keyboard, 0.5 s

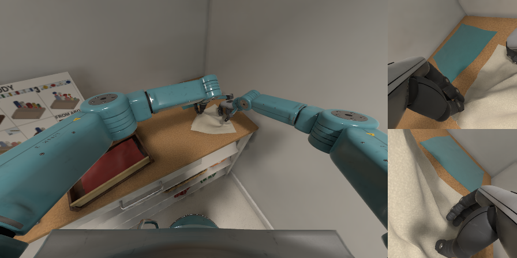R 170 539 512, -1 100 2, -43 -2 90, 38, tips 15 21 124, 21 73 125, 4 73 126. L 30 438 457, 0 100 1, 31 1 -95, 0, tips 15 -38 124, 22 -46 124, 3 -44 124. Base. Head 0 52. Camera 1359, 0 79 62, 100 0 0

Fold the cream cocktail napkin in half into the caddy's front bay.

R> f6
